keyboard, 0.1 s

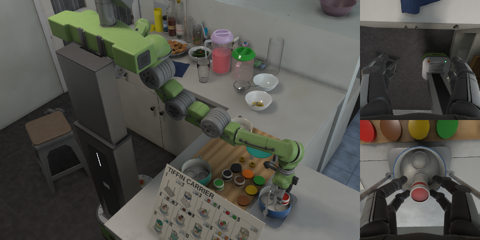R 354 1159 843, 0 100 0, 64 0 77, 51, tips 19 -33 147, 18 34 146, -18 29 149, -18 -30 149. L -244 1102 1764, 0 100 0, 77 0 -64, 126, tips 18 74 147, 18 -74 147, -18 -74 147, -18 74 147. Base. Camera 1253, -3 66 75, 100 5 0

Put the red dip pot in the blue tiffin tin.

R> f4
